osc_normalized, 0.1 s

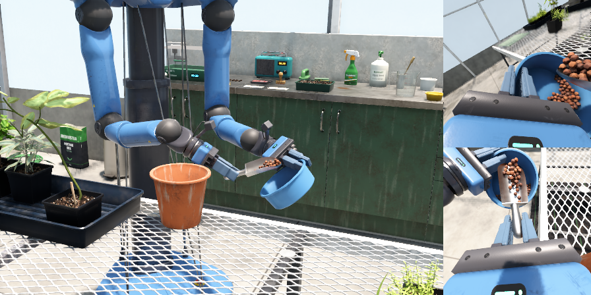R 539 83 93, 47 72 -51, 86 -50 9, 22. L 611 270 124, 95 28 -10, 18 -82 -55, 14. Camera 1764 -465 553, -89 37 -27, 38 92 1

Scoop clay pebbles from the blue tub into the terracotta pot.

[-0.015, 0.000, 0.009, 0.038, -0.035, -0.021, 1.00, 0.009, 0.009, -0.013, -0.035, 0.029, 0.000, 0.98]
